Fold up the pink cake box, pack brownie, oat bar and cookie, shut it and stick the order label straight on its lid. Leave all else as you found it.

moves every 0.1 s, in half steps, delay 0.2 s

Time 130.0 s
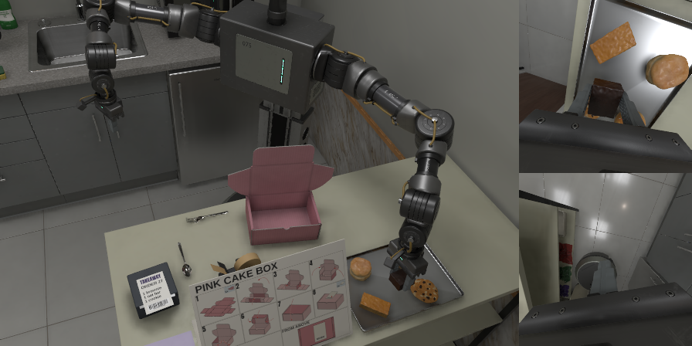C546 R384755547500600500428500570000e374667604 L615775418506599486453515587049e636685481

L421482597498446506500e510492509
L421484595498446506496e498490499
L419484595498446508500e490486493
L413484589498446508500e471476479
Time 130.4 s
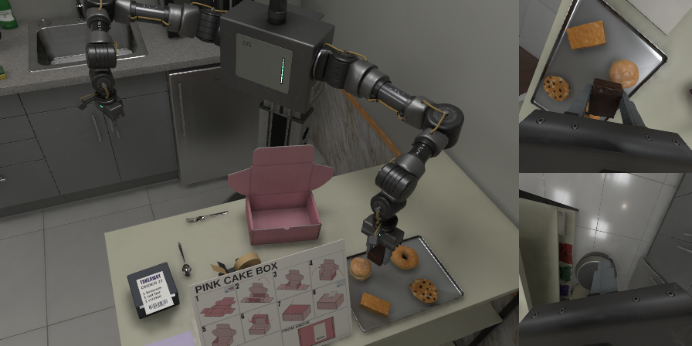C546 R384755547500600500428500570000e374667604 L599771438508599485423515562048e639684483

L404486578498446508500e450470464
L392490568500446508500e421462449
L388492560499446510500e407464447
L387492558503448511500e402468450
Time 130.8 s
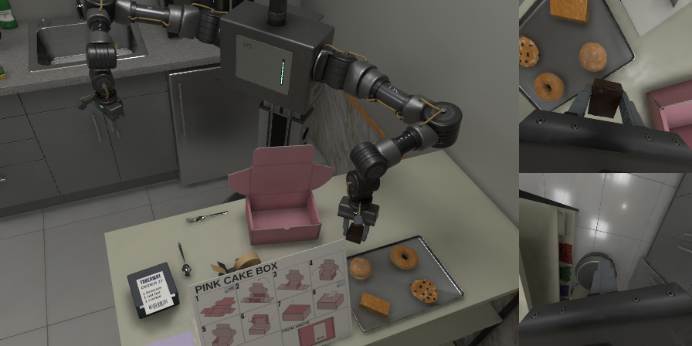C546 R384755548500600500428500570000e374667604 L584768452508599485407513535048e630679478

L387494558507448512500
L392492560512450514500
L405496566517458513500
L424498571516470511500
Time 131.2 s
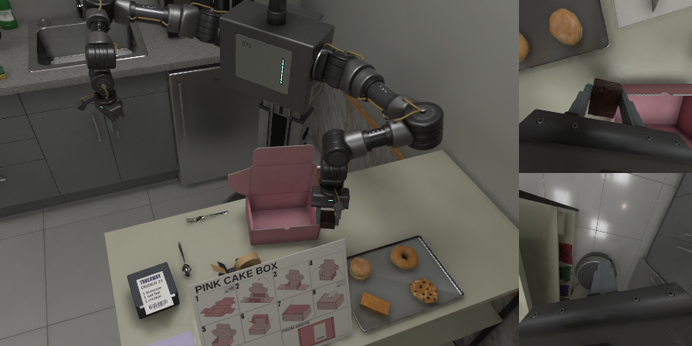C546 R384755547500600500428500570000e374667604 L563767463505599489400506502047e613675469

L445500578513486506500
L464508577510496503500e456500487
L472520573e457506485
L481540555e456526487
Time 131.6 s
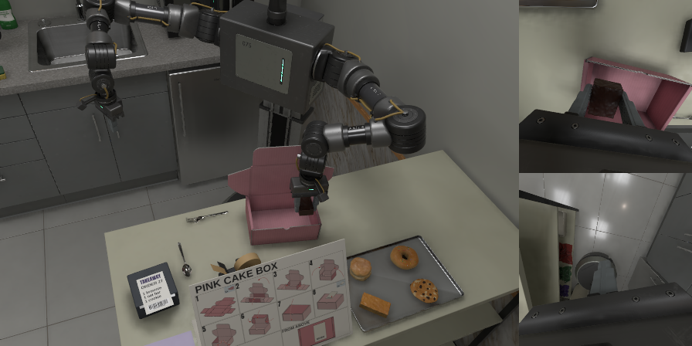C546 R384755547500600500428500570000e374667604 L550767476501600498401500486047e603675466

L489560530e468546488
L497580510e482558490
L500598500e492574493
L502596501e499580496
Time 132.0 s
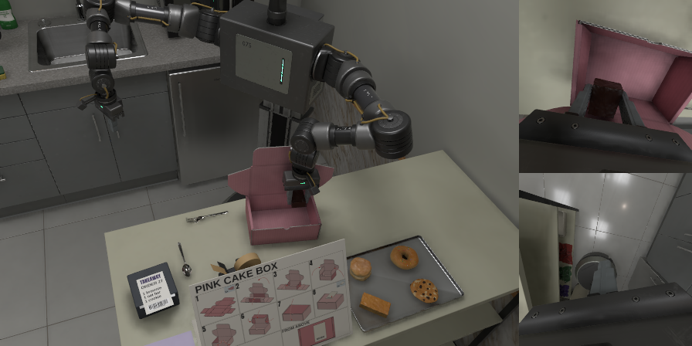C546 R384755548500600500428500570000e374667604 L546775485501600500401501486047e596682463

L502574501
L500542500
L500524500
L500512500499500502520
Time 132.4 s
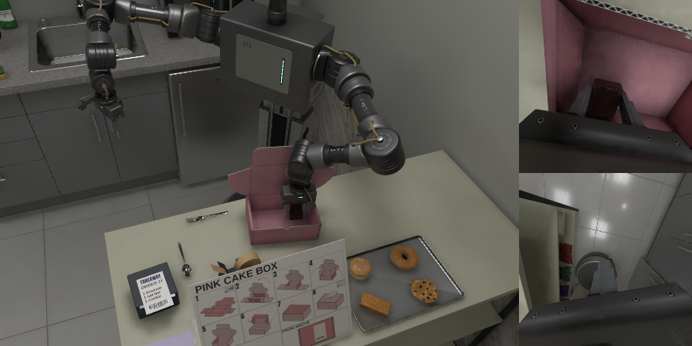C546 R384755547500600500428500570000e374667604 L547792485500600500401500486048e595694463

L500504500
hold
hold
hold
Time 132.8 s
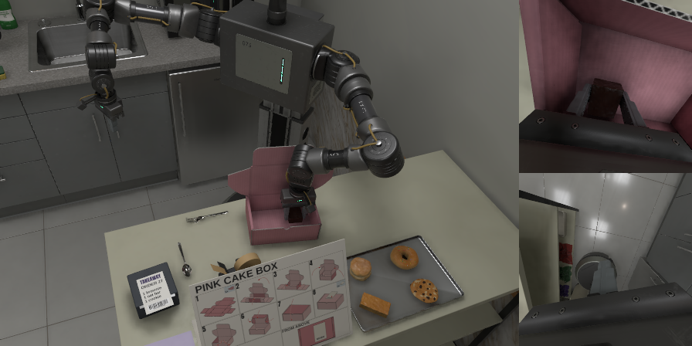C546 R384755548500600500428500570000e374667604 L547794485500600500401500486066e596696463

hold
hold
hold
L500458500498504499500
L500414500498510499532
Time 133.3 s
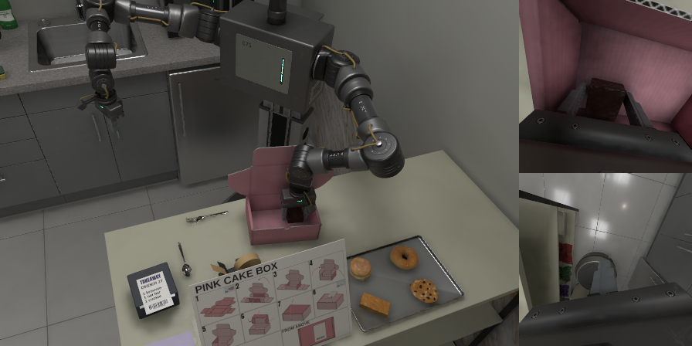C546 R384755548500600500428500570000e374667604 L547794485500600500401500486068e596695463

L501382498498514499500
L505384497498514499500e515398507
L525400480496516499500e535400517
L547420462496518499500e567422526
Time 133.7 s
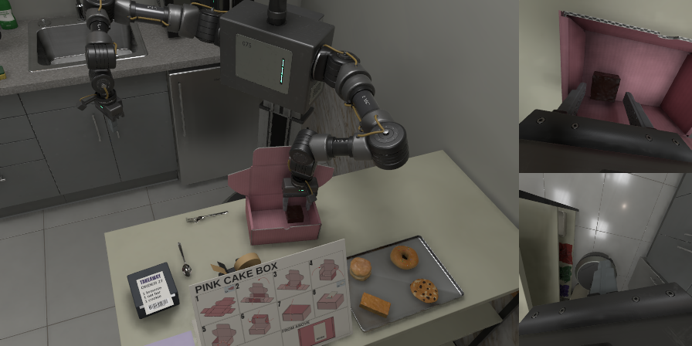C546 R384755548500600500428500570000e374667604 L547773484499600498400499494089e598682464

L571456444494516498500e597468533
L585486434492516498500e600498536
L593508428489514497500
L593510426485514493500
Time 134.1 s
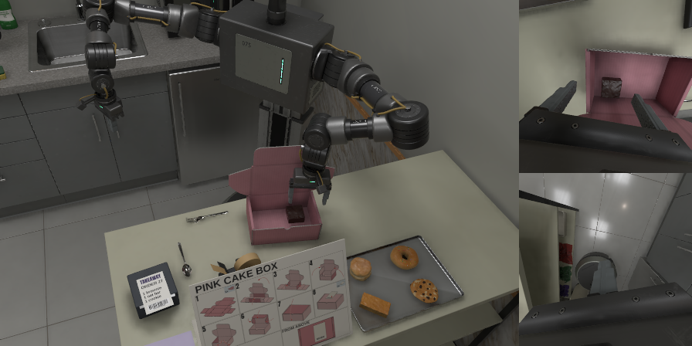C546 R384755548500600500428500570000e374667604 L558765476500600495400500504100e613673469

L591510425485514493500
L591510425485514493500
L588510424490514497500
L585510419494514498500
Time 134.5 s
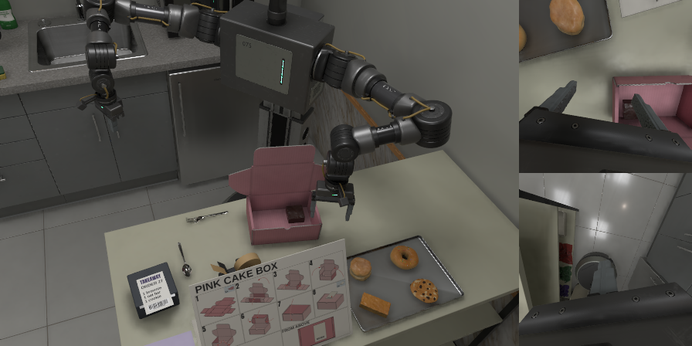C546 R384755548500600500428500570000e374667604 L577768460502599485401504514100e629678477

L571508409498514499500
L560506399498514499500
L543504392498514499500
L534504387498514499500
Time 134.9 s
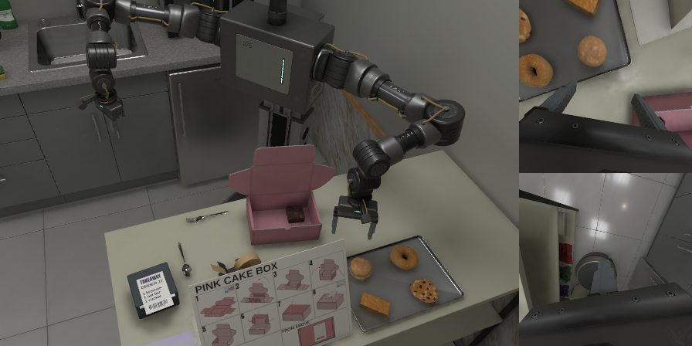C546 R384755548500600500428500570000e374667604 L589769445501599485403504522100e638682483

L528502385498514499500
L526502385498514499500e448488464
L526502385496514499500e443488462
L527502383496514499500e430496456
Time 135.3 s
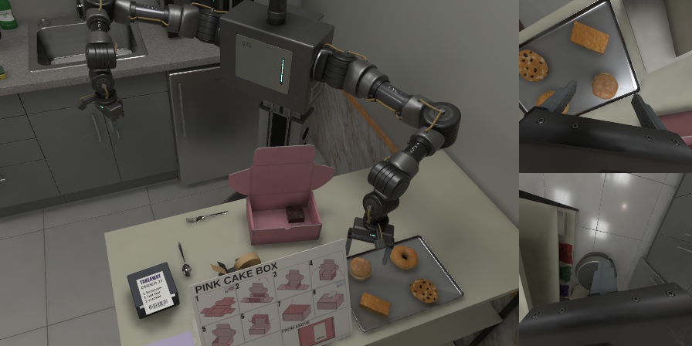C546 R384755548500600500428500570000e374667604 L596770422500599484405505532100e633681479

L525502389496514499500
L521500396498512499500
L514500427498508499500
L506500460498504499500
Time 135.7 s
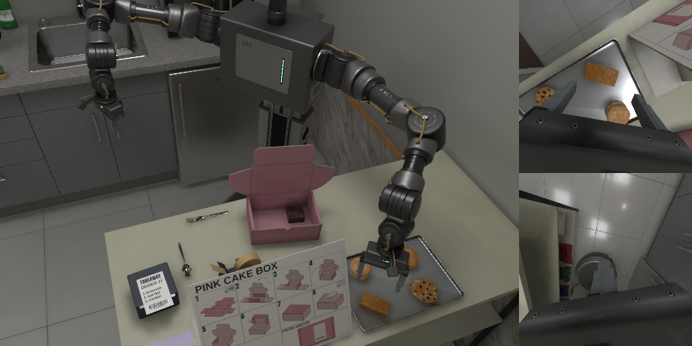C546 R384755548500600500428500570000e374667604 L601770404499599484408505539100e619682471

hold
hold
hold
hold
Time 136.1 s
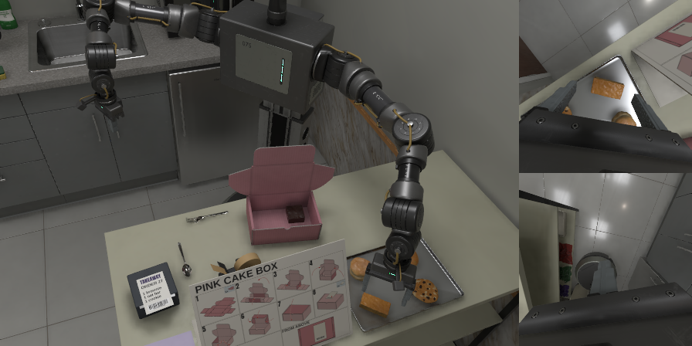C546 R384755548500600500428500570000e374667604 L602770399499599483409506540100e614683469

hold
hold
L500526508504500501500
L501550519510502503500
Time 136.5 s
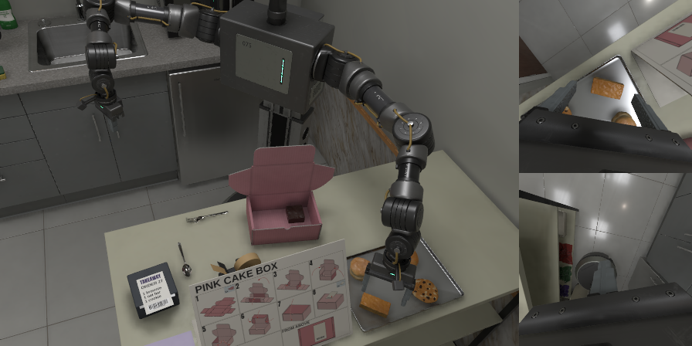C546 R384755547500600500428500570000e374667604 L602771399499599483409506540100e614683469

L504570522513502504500
L503572518511500505500
L503574511
L502570509502500501500
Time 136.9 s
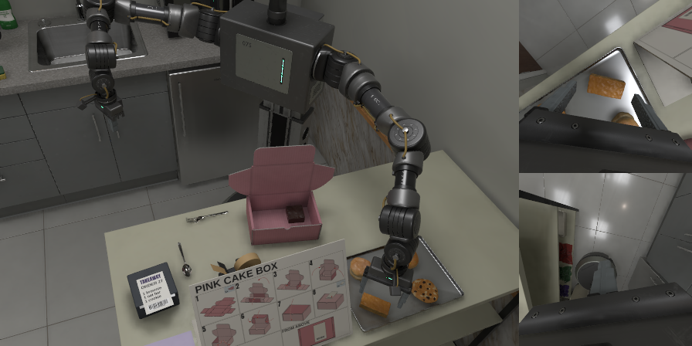C546 R384755548500600500428500570000e374667604 L602781402496599489409501541100e611689467

L501554504
L499536502
L498518499
hold
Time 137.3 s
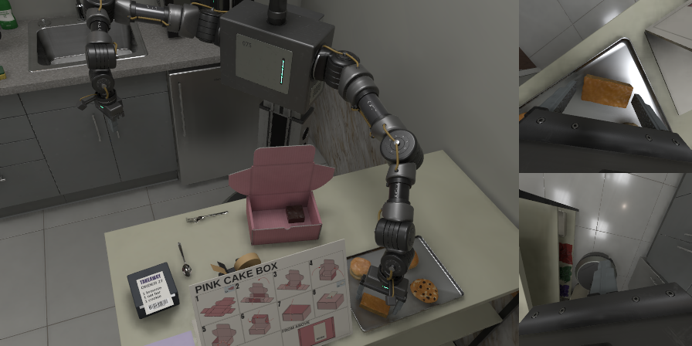C546 R384755548500600500428500570000e374667604 L602792403496599491409500541100e609696467

L500502500
hold
L502500501500500500496
hold
L500500500500500500496
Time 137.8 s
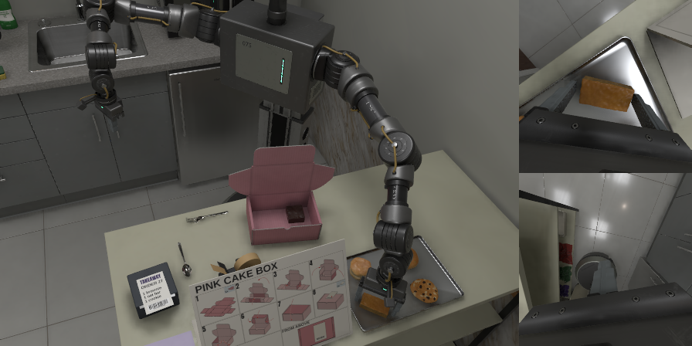C546 R384755548500600500428500570000e374667604 L602793403496599490409500541100e609697467

hold
L499500502500500500496
hold
L502498501500500500496
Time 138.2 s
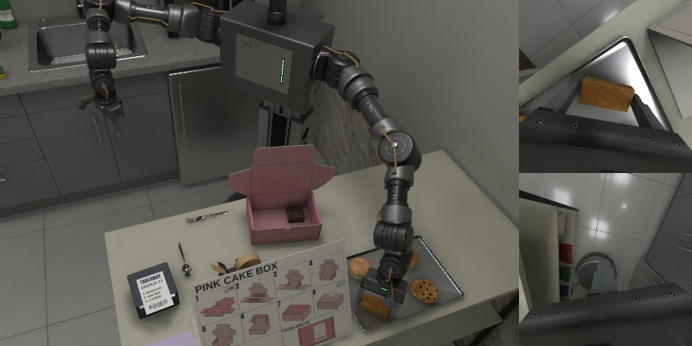C546 R384755548500600500428500570000e374667604 L602793403496599490409500541089e609697467

hold
L500500500500500500496
hold
L500496500500500500496
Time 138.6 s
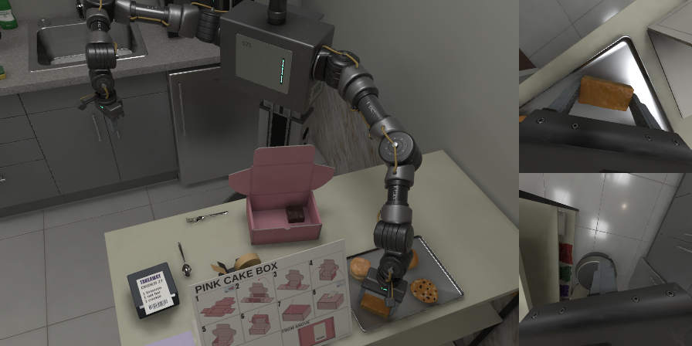C546 R384755548500600500428500570000e374667604 L602793403496599490409500541084e609697467

L500488500
L500470500500500500496
L500448500498500499500
L498428499494500498500
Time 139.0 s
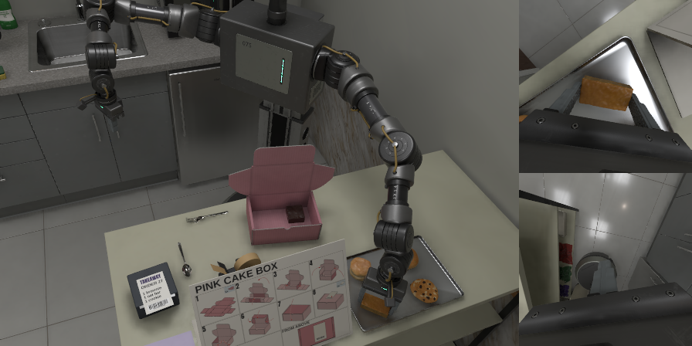C546 R384755547500600500428500570000e374667604 L602791403496599490409500541082e609695467

L499416502489500497500
L499428502489500497496
L501458502
hold
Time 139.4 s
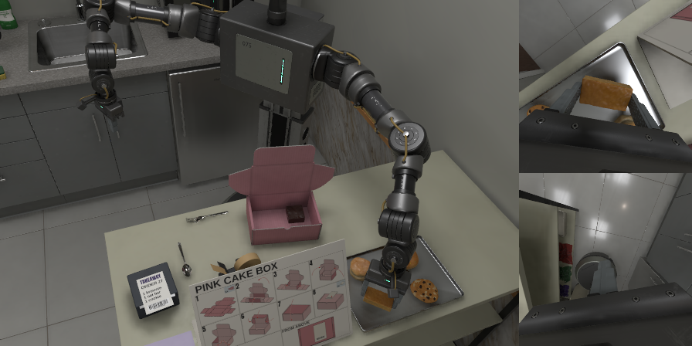C546 R384755548500600500428500570000e374667604 L602777403498599484409504541081e617686470

hold
hold
hold
hold
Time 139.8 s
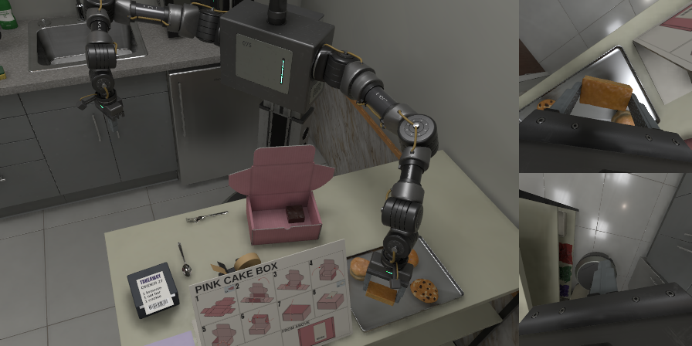C546 R384755547500600500428500570000e374667604 L602776403498599484409505541081e618685470

hold
L500498500
hold
hold
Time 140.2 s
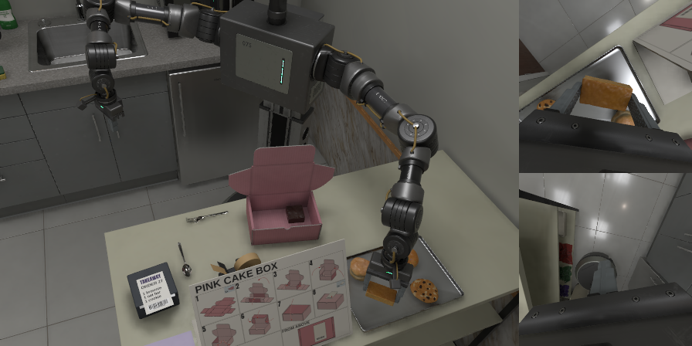C546 R384755548500600500428500570000e374667604 L602776403498599484409505541081e618685470

L499498502
hold
L498498508500498500500
L487494544500492500500
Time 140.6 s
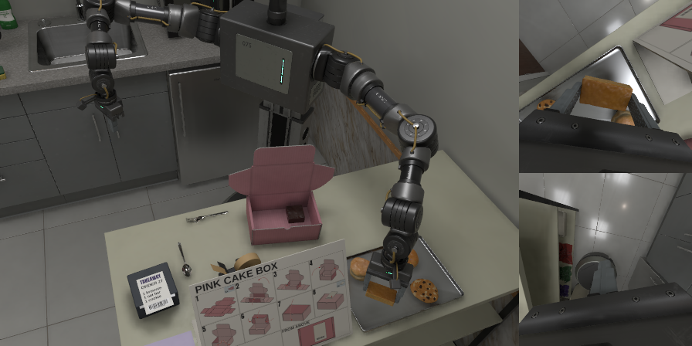C546 R384755548500600500428500570000e374667604 L602776403498599484409505541081e618685470

L477486585498484499500
L467480616498478501500
L467478624499478502500
L465480623503478503500
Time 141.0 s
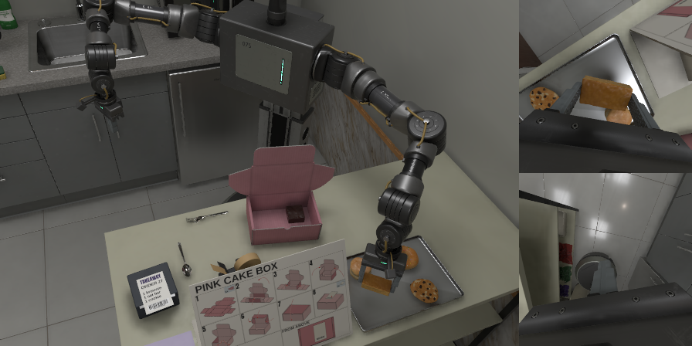C546 R384755547500600500428500570000e374667604 L599774416500598482406506533081e629684476

L462482620504478501500
L457484616503476503500
L449484614501476502500
L430486596501476502500e474486482
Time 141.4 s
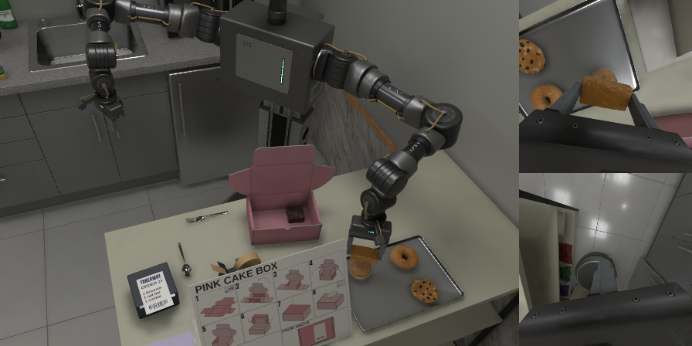C546 R384755547500600500428500570000e374667604 L592770438501599483402504519081e638684483

L407488574502476501500e438476456
L386490553504476501500e404462438
L380492545504476501500e387462437
L379490543503476503500e380462441
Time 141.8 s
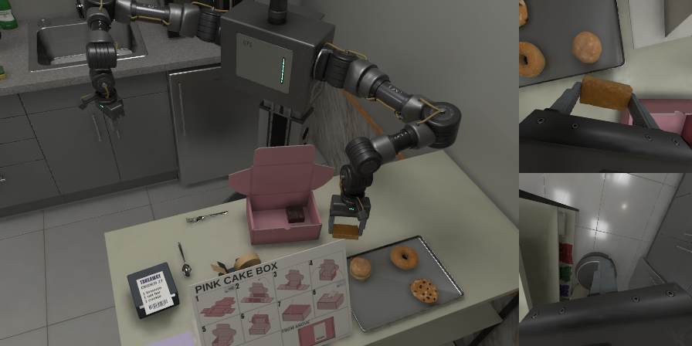C546 R384755548500600500428500570000e374668604 L573768454503599484400503501081e629680477

L383494548505478504500e381472450
L396494554507482504500e388466462
L413500562507486504500e397474473
L436512560505492504500e424486481
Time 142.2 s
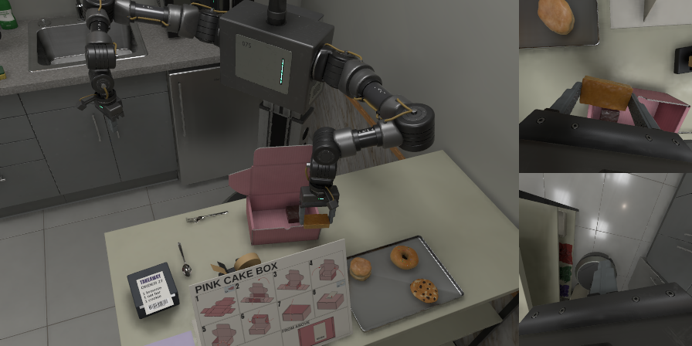C546 R384755548500600500428500570000e374667604 L554767462503599487401501489081e607674467

L456530556
L479552535504500501500
L493572517
L499590502
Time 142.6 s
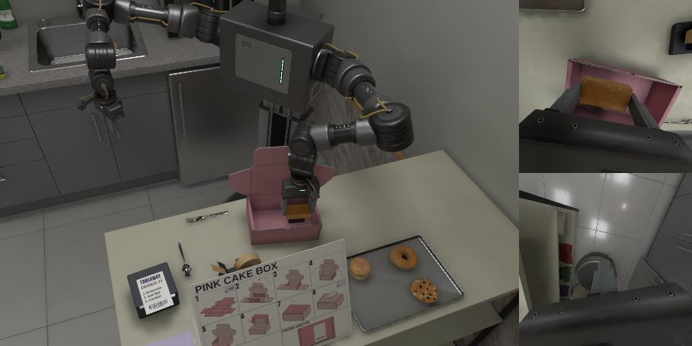C546 R384755548500600500428500570000e374667604 L545773473502599490401501485081e594674464

L502598499
L500584500
L500560500
L500532500
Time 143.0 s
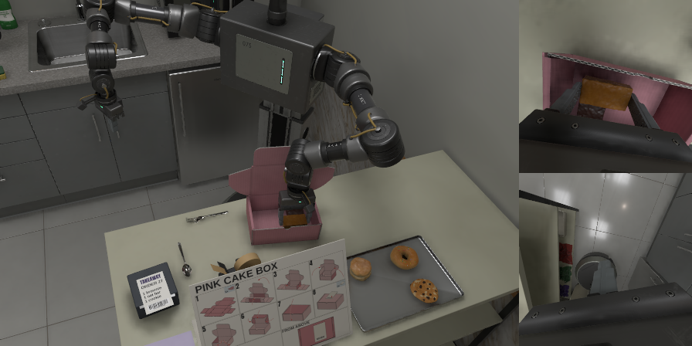C546 R384755547500600500428500570000e374667604 L545790472502599490401500485081e592687463

L502518501499500502513
hold
L500502500
hold
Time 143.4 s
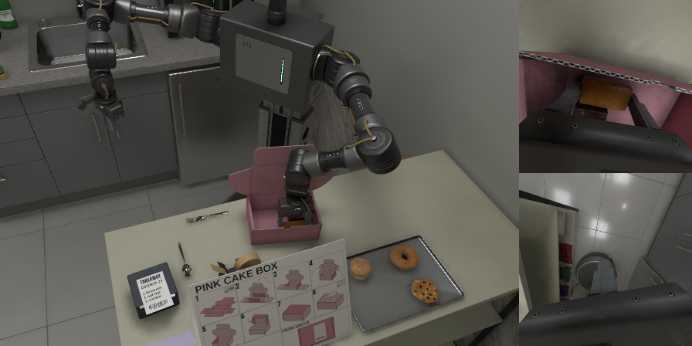C546 R384755548500600500428500570000e374667604 L545793472501599490401500485089e592691463

hold
hold
L500456500498500499500
L502414501498500499507
L501382498498502499500
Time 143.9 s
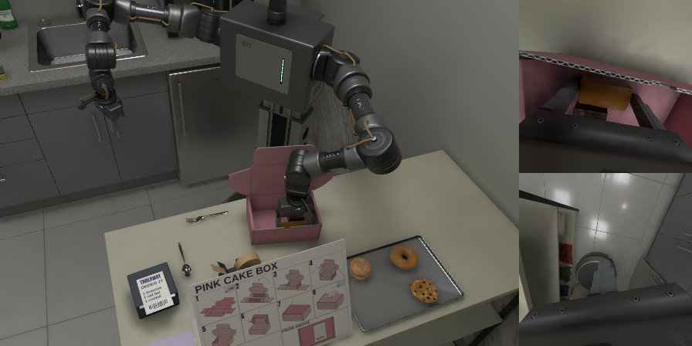C546 R384755548500600500428500570000e374667604 L545793473501599490401500485094e592690463

L506382500498502499500
L529398492
L560422482496500499500
L592458473497500497500
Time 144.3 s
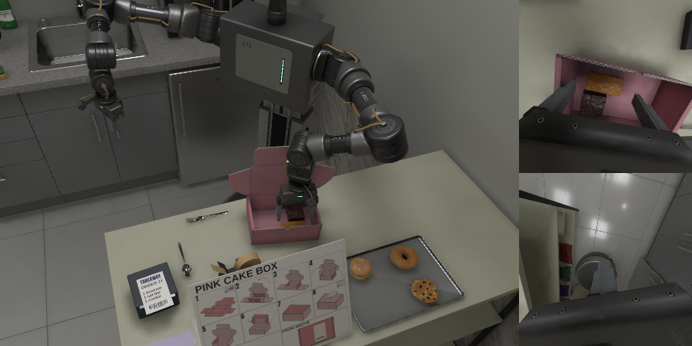C546 R384755548500600500428500570000e374667604 L546771472501599488401499487101e597676464

L608486468496502499500e617500541
L614506467
L614508467496500499500
L614510467
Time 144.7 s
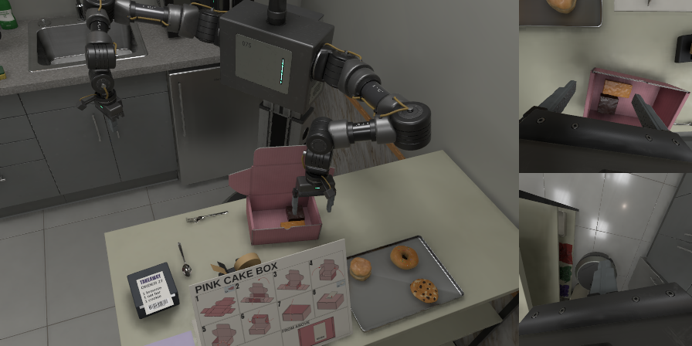C546 R384755548500600500428500570000e374667604 L562765467502599486401500487101e619674472

L612510467
L613510465498502499500
L613510465
L611508458
